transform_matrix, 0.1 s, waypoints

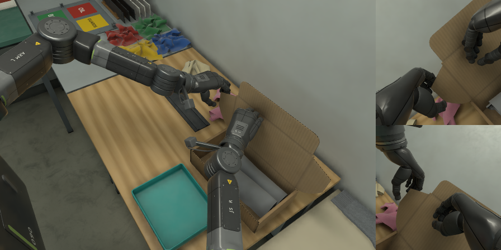R 654 48 194, 62 35 -71, 61 35 71, 4, tips 15 37 125, 21 56 126, 4 56 125, -13 57 122, -27 59 110. L 661 174 180, 42 -6 -91, -90 14 -42, 30, tips 15 -24 124, 21 -70 126, 4 -69 125, -13 -70 122, -28 -71 109. Base. Camera 204 -342 841, 36 55 -76, 84 -54 0
right matrix: -0.497 0.612 0.616 0.654 0.868 0.351 0.352 0.048 -0.001 0.709 -0.705 0.194; gripper: 0.004; thumb: 0.015 0.037 0.125; index: 0.021 0.056 0.126; middle: 0.004 0.056 0.125; ring: -0.013 0.057 0.122; little: -0.027 0.059 0.110
left matrix: -0.152 -0.896 0.418 0.661 -0.988 0.138 -0.064 0.174 0.000 -0.423 -0.906 0.180; gripper: 0.030; thumb: 0.015 -0.024 0.124; index: 0.021 -0.070 0.126; middle: 0.004 -0.069 0.125; ring: -0.013 -0.070 0.122; little: -0.028 -0.071 0.109
base: 0.000 0.000 0.000

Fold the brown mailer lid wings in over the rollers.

right matrix: -0.493 0.621 0.610 0.655 0.870 0.351 0.346 0.048 0.001 0.701 -0.713 0.194; thumb: 0.014 0.037 0.124; index: 0.021 0.057 0.125; middle: 0.004 0.056 0.126; ring: -0.012 0.057 0.122
left matrix: -0.209 -0.885 0.416 0.652 -0.978 0.188 -0.091 0.174 0.002 -0.426 -0.905 0.180; thumb: 0.015 -0.025 0.124; index: 0.020 -0.069 0.125; little: -0.028 -0.072 0.109
